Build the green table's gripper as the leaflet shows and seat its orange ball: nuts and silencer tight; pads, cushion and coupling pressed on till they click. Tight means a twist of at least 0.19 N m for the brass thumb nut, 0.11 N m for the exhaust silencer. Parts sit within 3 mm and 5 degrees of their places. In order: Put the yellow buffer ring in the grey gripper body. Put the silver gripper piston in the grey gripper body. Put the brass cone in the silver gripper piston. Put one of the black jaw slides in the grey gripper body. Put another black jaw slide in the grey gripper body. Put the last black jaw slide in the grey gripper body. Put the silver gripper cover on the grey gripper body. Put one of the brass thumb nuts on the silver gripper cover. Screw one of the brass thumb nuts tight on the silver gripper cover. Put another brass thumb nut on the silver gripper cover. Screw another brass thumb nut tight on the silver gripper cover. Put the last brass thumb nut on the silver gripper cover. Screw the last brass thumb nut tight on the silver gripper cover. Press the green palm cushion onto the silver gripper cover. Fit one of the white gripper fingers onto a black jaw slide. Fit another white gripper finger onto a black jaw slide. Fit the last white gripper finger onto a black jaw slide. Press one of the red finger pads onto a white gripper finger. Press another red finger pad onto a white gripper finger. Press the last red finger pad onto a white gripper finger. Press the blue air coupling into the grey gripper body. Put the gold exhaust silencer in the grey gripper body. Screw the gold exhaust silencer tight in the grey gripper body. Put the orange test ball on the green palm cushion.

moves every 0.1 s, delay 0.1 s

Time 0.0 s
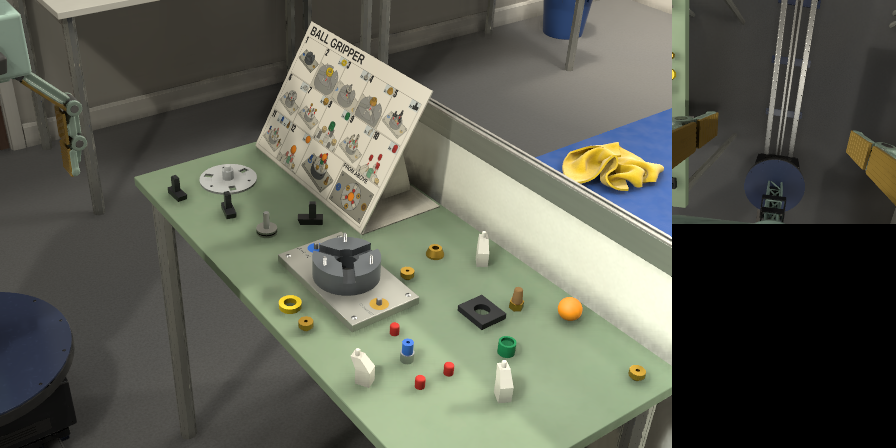C534 R392646494500600500417500445176e337490571

hold
B500500505
B501500517
B503500533
B505500549
B506500561
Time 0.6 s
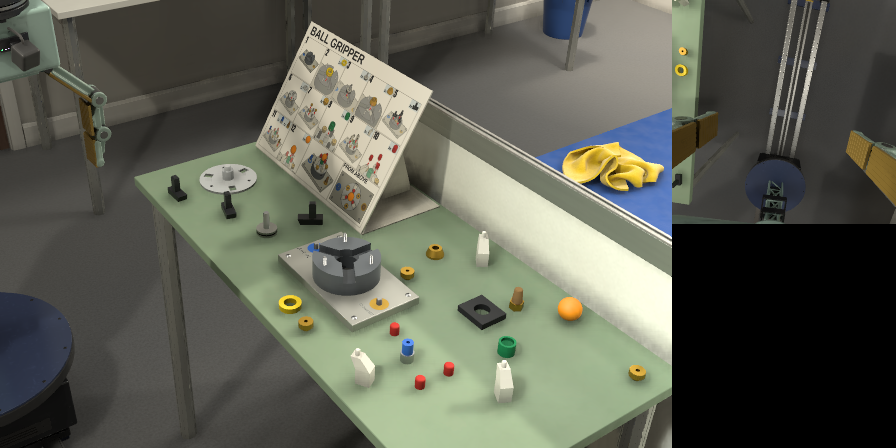C534 R402646501500600500420500440176e340490573

B506499569
B506499571
B506499569
B505499562
B504499551
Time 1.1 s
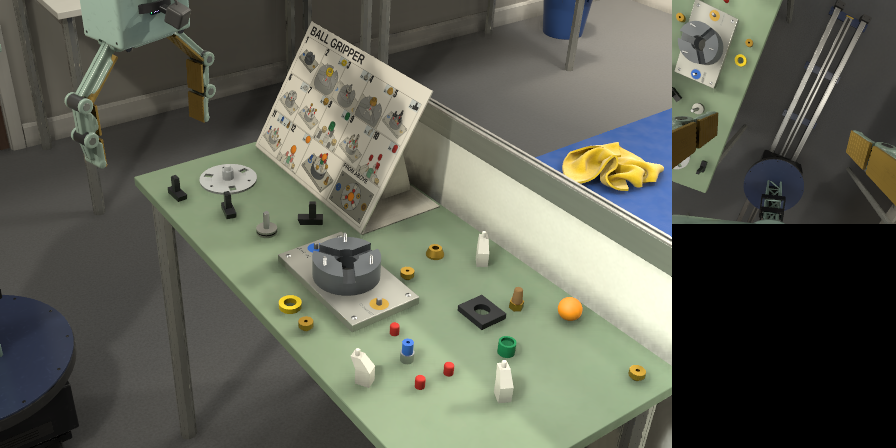C534 R437646533499600499438499422176e359491588

B503499536
B501499519
hold
hold
hold
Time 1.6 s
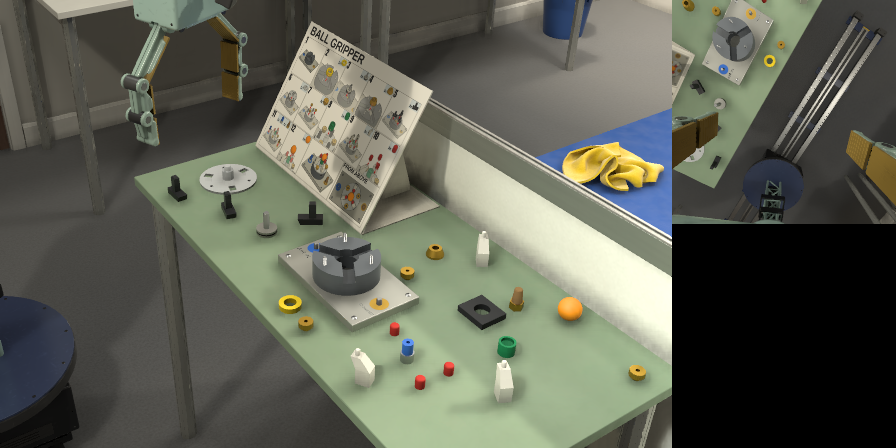C534 R447646547499600499445499417176e366491596

hold
hold
R502501500500500500460
R509504499500499500460
R517510498500499500460
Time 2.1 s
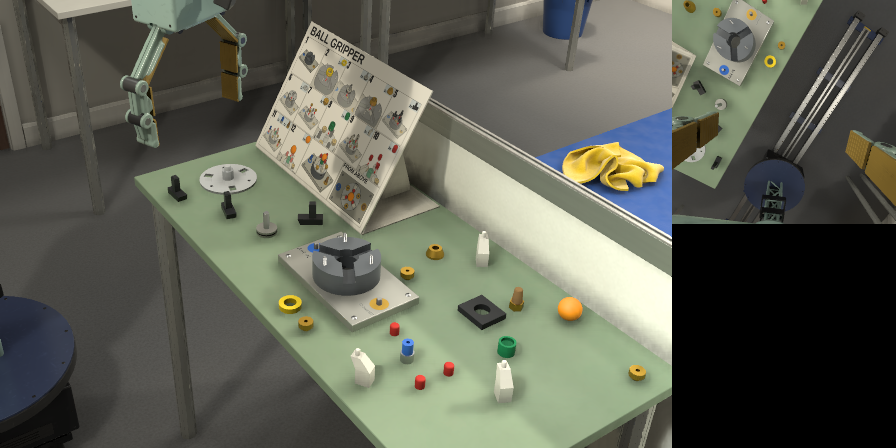C534 R447646547500600500445500417170e366491596

R524524497500497500460
R526537497500495500460
R528549497500493499460
R528555497499491499460
R527558497499490499460
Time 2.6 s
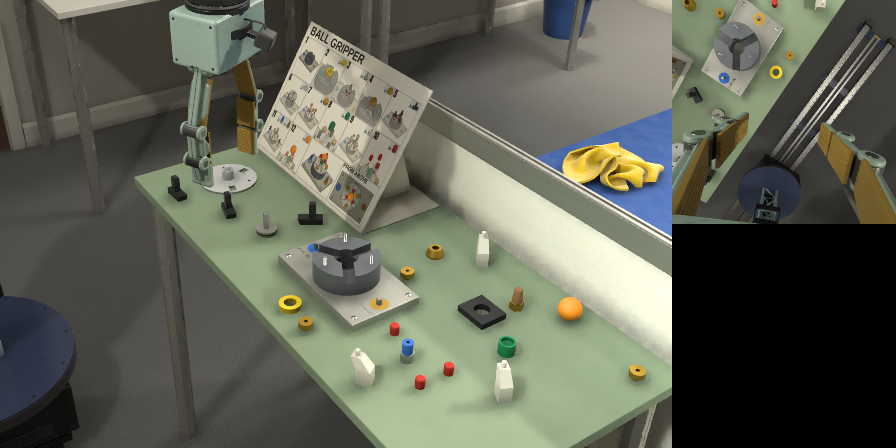C534 R460663545499600501452500412098e380502590

R526559497499489498464
R524559497499489498500
R525558497499489497500
R525559498499490497500
R524558497499491498500
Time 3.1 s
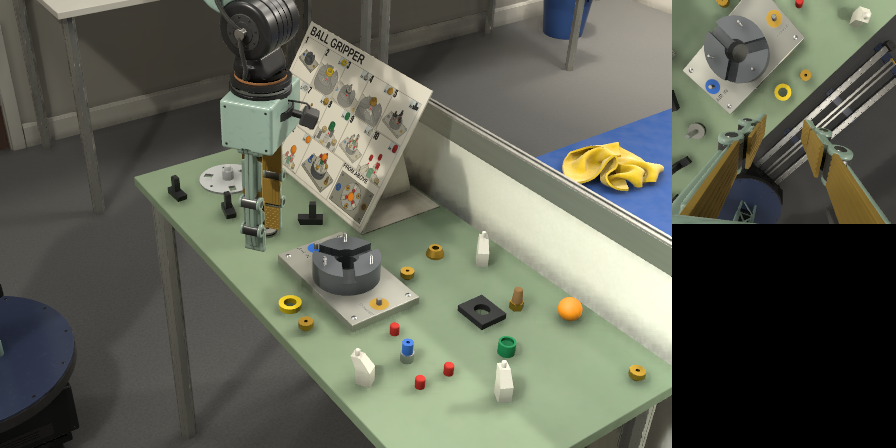C534 R474694543498600501470500405055e400523583

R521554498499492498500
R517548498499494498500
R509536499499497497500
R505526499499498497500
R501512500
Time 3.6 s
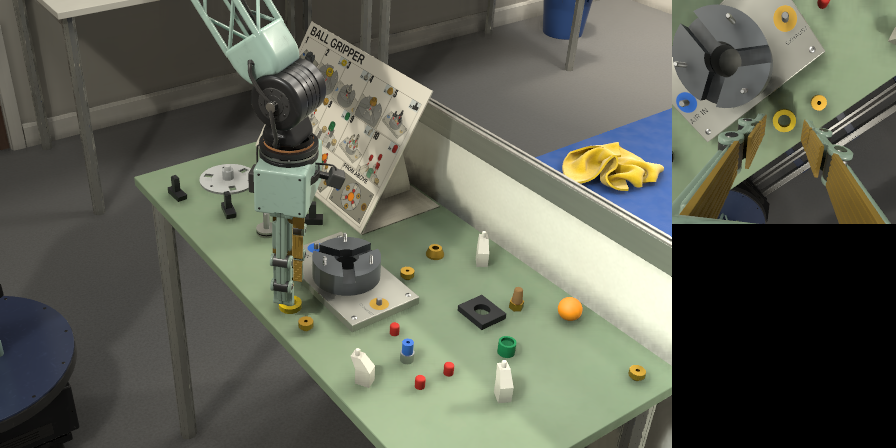C534 R482719543498600501480500402055e414544578

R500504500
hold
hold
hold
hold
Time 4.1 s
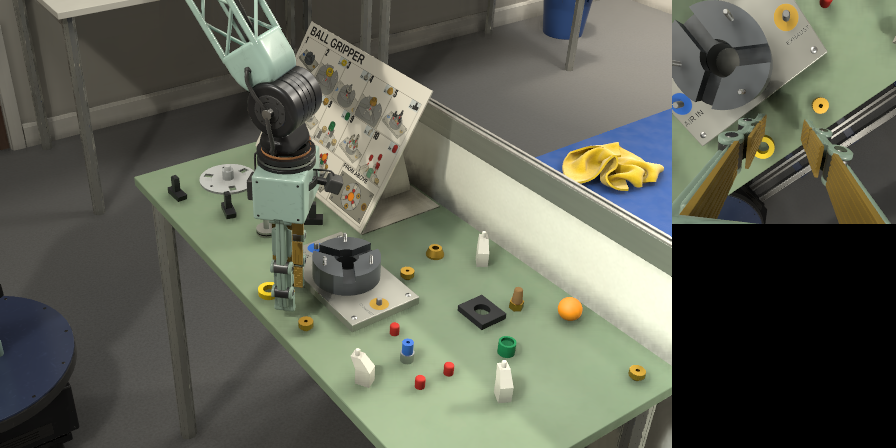C534 R482720543500600500481500402055e414546578

R495497505
R489494511
R482494518
R478498522
R481503520
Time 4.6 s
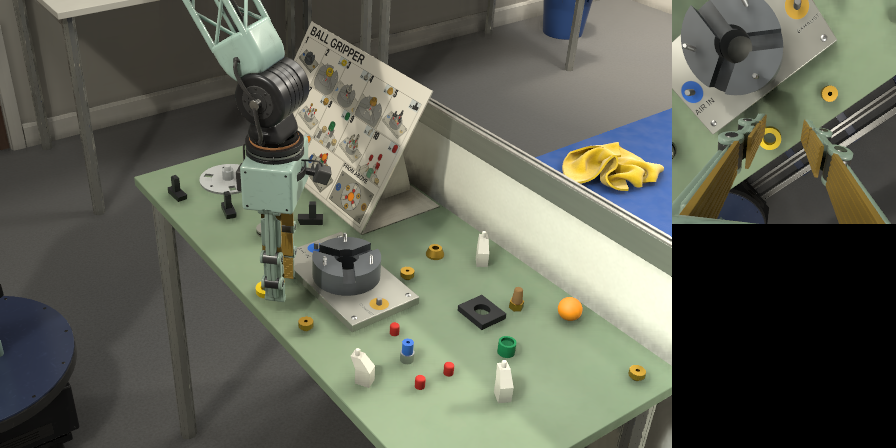C534 R477719548501600500481500402055e412541580

R486505514
R493505506
hold
hold
hold
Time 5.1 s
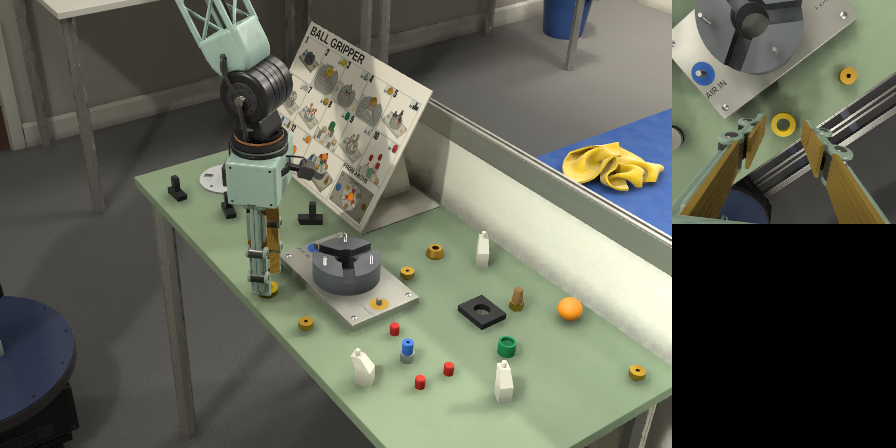C534 R472720553500600499481500402055e411538582

R500504500
R500509500
R500511500
R500509501
hold
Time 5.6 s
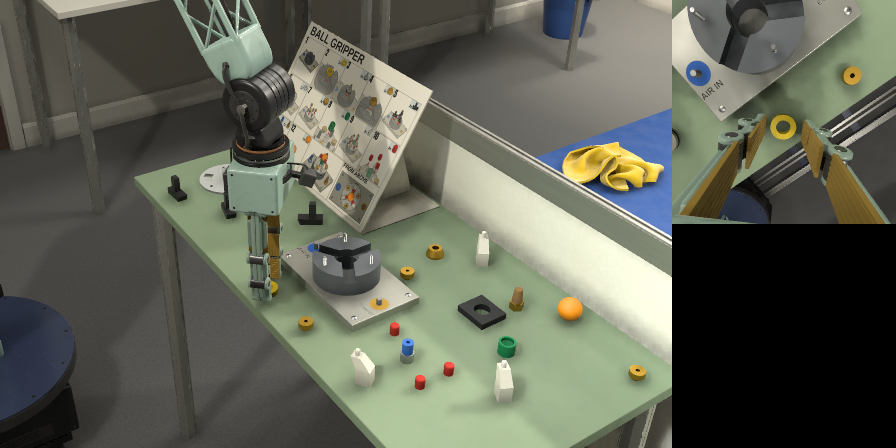C534 R472724553500600500481500402055e413541582

R500502500
hold
R500500500500500500472
hold
hold
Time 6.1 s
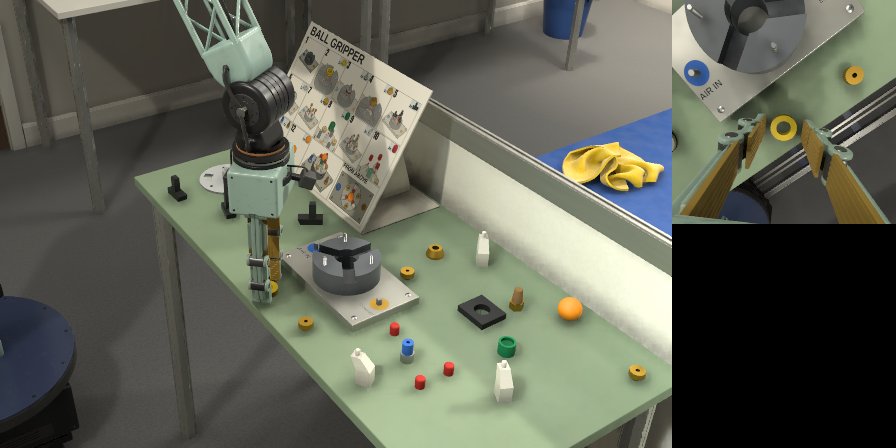C534 R472725553500600500481500402054e413541581

hold
hold
hold
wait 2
R501490500
R502479500
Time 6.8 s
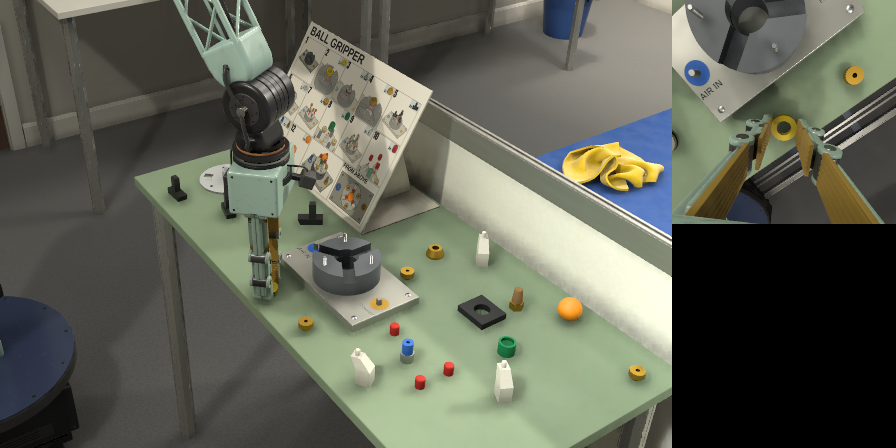C534 R472725553500600500481500402037e413541582

R509466502
R518461504
R533460507
R546464509
R555473512
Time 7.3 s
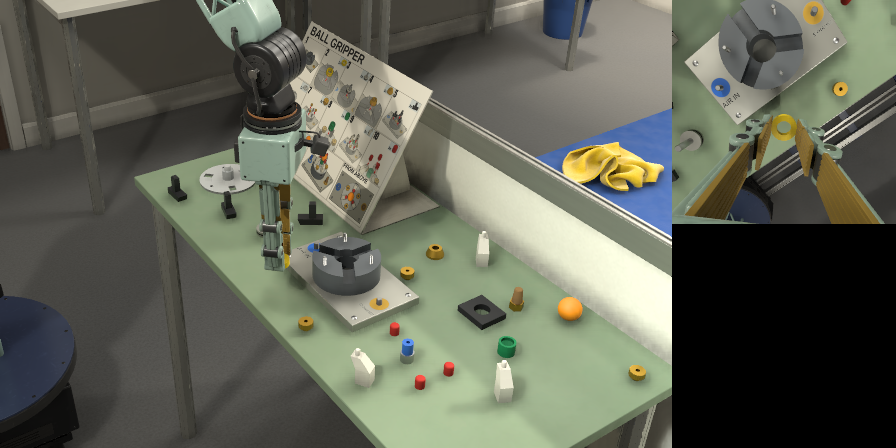C534 R479708554501600500481500402037e410533587

R556484512
R548501510
R537517508
R522524505
R510522502
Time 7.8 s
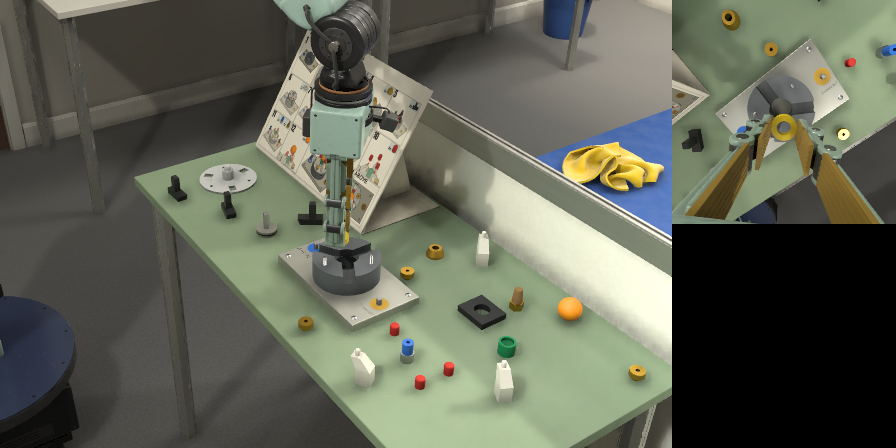C534 R504703560497600500481500402037e420544592

R502514500
hold
hold
hold
hold
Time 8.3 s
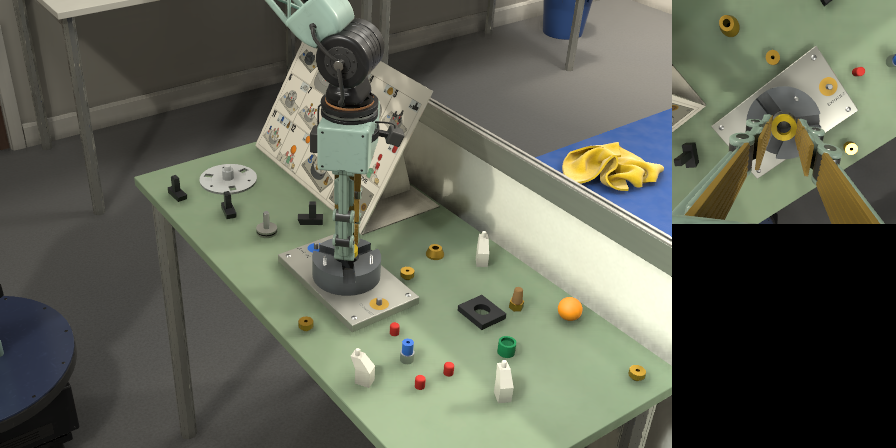C534 R506709560500600500481500402037e422548592

R500502500
R500503500
R500505500
R500504500
R500505500
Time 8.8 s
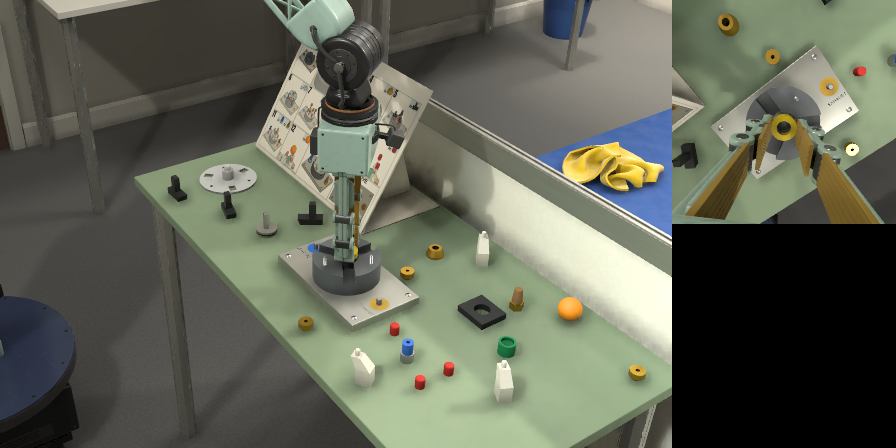C534 R506710560500600500481500402037e422549592

R500504500
hold
R500501500
hold
hold
R500500500500500500510
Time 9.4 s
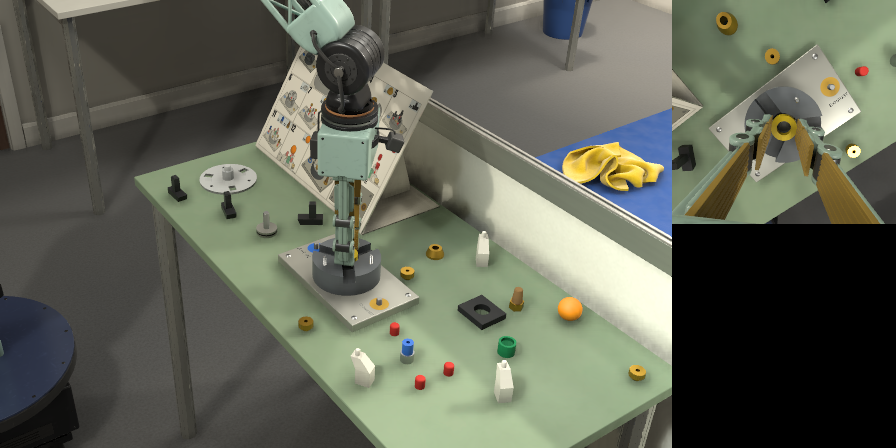C534 R506712560500600500481500402037e423550592

R500500500500500500509
hold
hold
hold
hold
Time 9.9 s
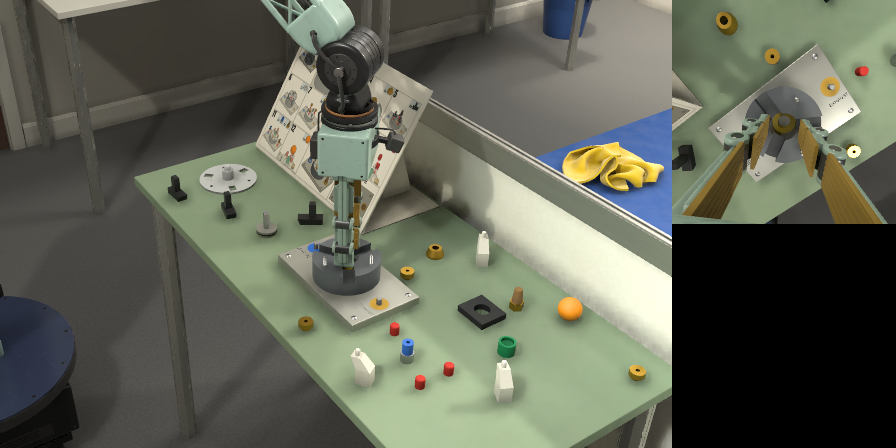C534 R506712560500600500481500402046e423550592

hold
hold
R500491500
R499481501500500500482
R492477508
R484481517
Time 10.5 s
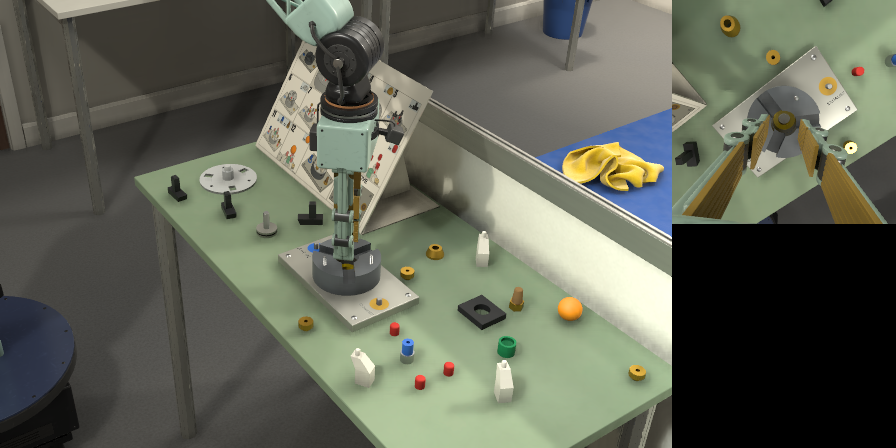C534 R506707561500600500481500402046e422547592

R473489529
R465494537
R459500542
R458503543
R458505543
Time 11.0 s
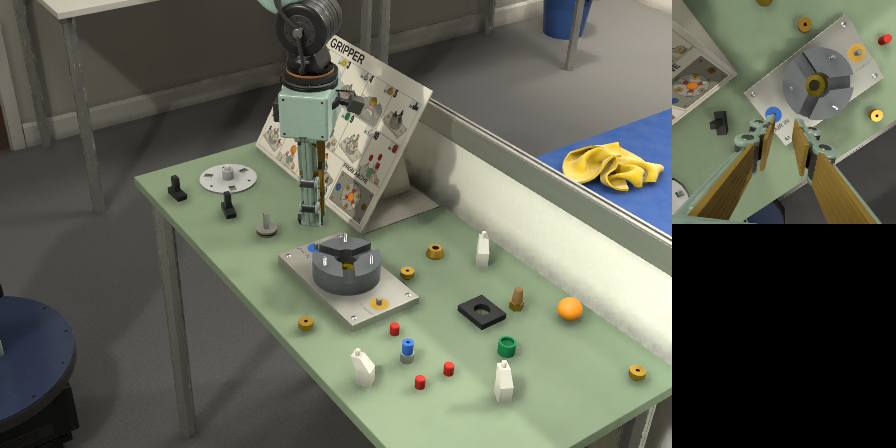C534 R489703578502600499481499402028e414531601

R459507543
R463510538
R469513531
R480515520
R489515512
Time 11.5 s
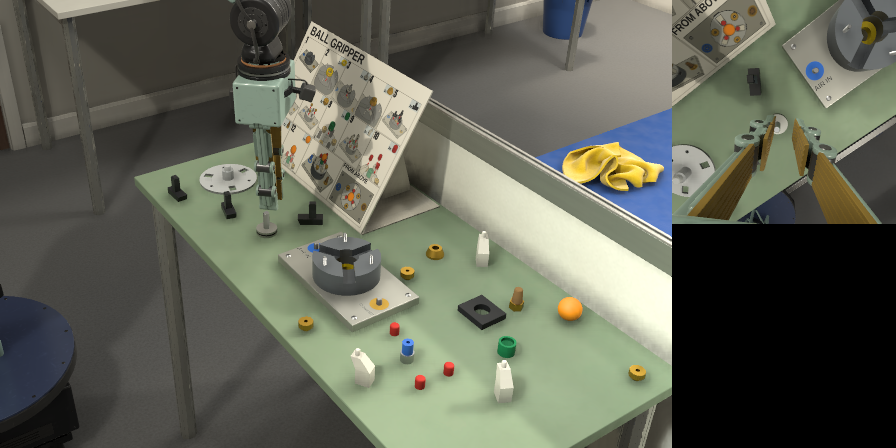C534 R470708597501600499481499402028e410522612

R496510505
hold
R500500499
hold
hold
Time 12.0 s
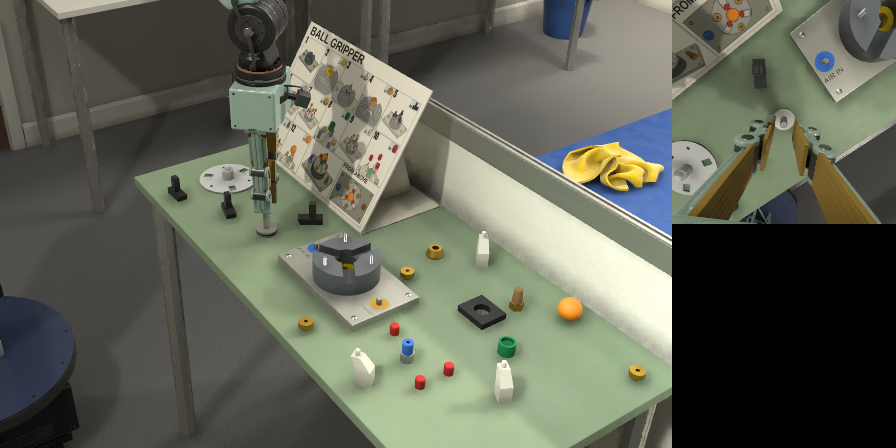C534 R469711599500600500481500402028e412524613

hold
R500507500
R500514500
R500517500
R499514500
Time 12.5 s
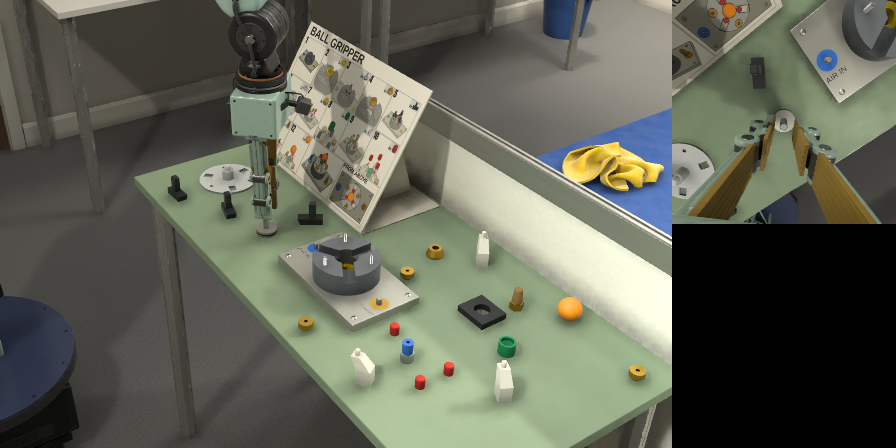C534 R469715599500600500481500402028e413526612

R499507500
R500503500
hold
R500500500500500500472
hold
hold
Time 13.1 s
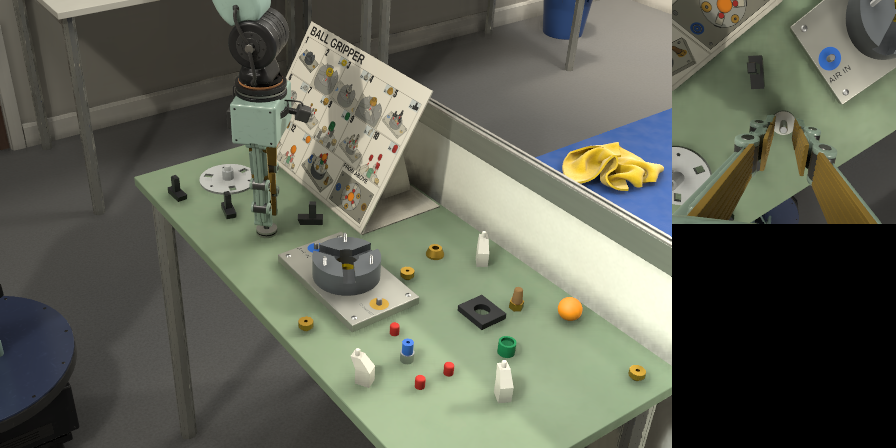C534 R468718599500600500481500402028e415529612

hold
hold
hold
hold
hold
R501490500
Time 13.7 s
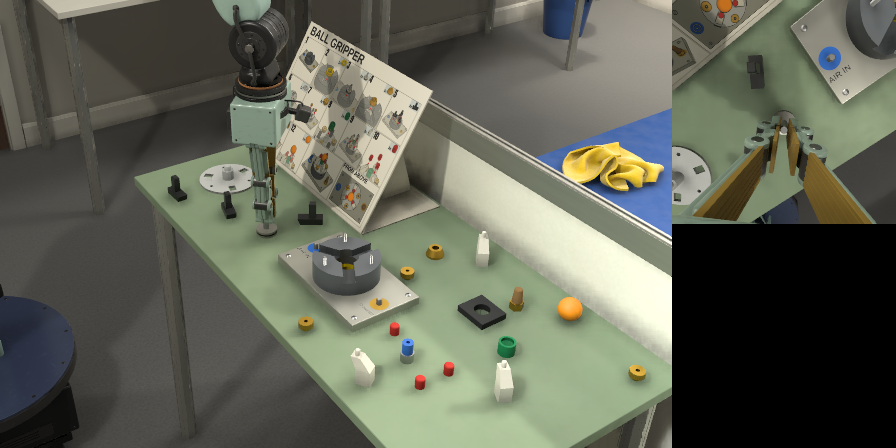C534 R468718599500600500481500402011e415529612

R503479498
R508467491
R517463482
R528464471
R536469463
